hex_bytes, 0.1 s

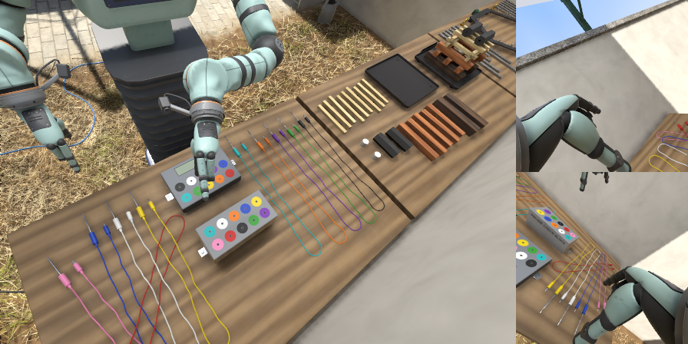R -352 506 288, 0 100 0, 47 0 -88, 60, tips 13 -11 103, 13 88 104, 5 37 63. L -50 422 191, -4 78 -63, -27 60 75, 60, tips 13 11 103, 13 -87 104, 5 -37 62. Base. Camera 1584, 12 88 46, 99 -14 0

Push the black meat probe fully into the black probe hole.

80080080080080080040D8008008008008008008008008007DF7AB82D8B9846946420800800800800800800800800800800800800
